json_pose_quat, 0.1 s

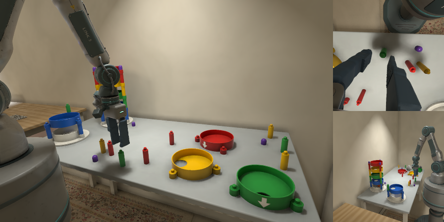R 312 -195 101, -1 0 -100, 26 97 0, 42. Base. Camera -180 -664 397, 86 43 -28, 43 -90 -6
{"arm": {"position": [0.312, -0.195, 0.101], "rotation": [0.004, -0.132, -0.991, 0.000], "gripper": 0.042}, "base": [0.000, 0.000, 0.000]}

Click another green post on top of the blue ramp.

{"arm": {"position": [0.313, -0.194, 0.095], "rotation": [0.000, -0.132, -0.991, 0.000]}}
